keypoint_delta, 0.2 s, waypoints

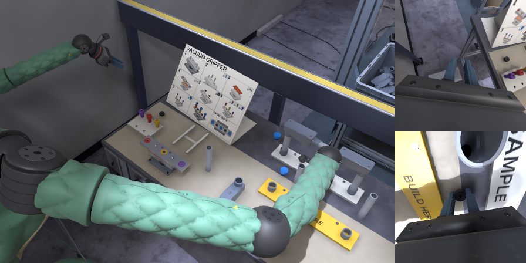R 451 1134 758, 0 100 0, 55 0 84, 26. L -373 995 1405, 66 70 26, 37 -1 -93, 19. Camera 1153, 0 72 69, 100 0 0

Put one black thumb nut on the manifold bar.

R478477495517499521485499481 L500500500
